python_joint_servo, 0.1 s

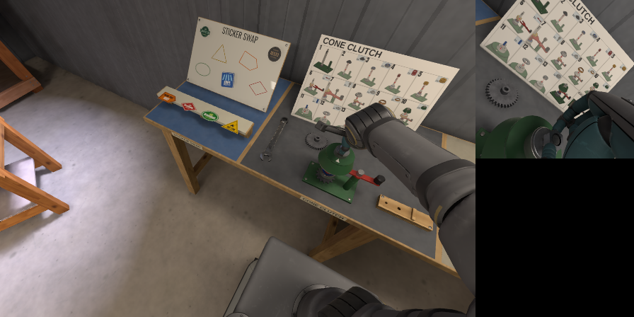R joints 123 7 148 121 -39 39 60, 443 113 994, 0 1 -100, 98 -19 -1, 7, tips 14 25 90, 15 53 92, 5 38 53. Torso joints 500. Base. Camera 1 194 1460, 48 28 -83, 50 -87 0
arm.servo_j([2.144, 0.124, 2.581, 2.119, -0.680, 0.688, 1.052])
arm.gripper.move(0.007)
arm.move_thumb(0.014, 0.025, 0.090)
arm.move_index(0.015, 0.053, 0.092)
arm.move_middle(0.005, 0.038, 0.053)
torso.move(0.500)
base.move(0.000, 0.000, 0.000)

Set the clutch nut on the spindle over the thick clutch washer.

arm.servo_j([2.048, -0.050, 2.565, 1.966, -0.699, 1.017, 1.581])
arm.gripper.move(0.000)
arm.move_thumb(0.015, 0.032, 0.088)
arm.move_index(0.016, 0.044, 0.087)
arm.move_middle(0.005, 0.038, 0.052)
